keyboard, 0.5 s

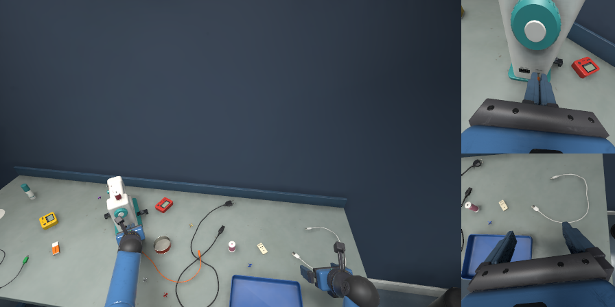R 290 748 363, -5 78 63, 100 0 8, 94. L -426 832 582, -39 52 76, 89 0 46, 6. Base. Camera 896, 0 60 80, 100 0 0

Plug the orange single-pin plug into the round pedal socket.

L> a2 w4 x6
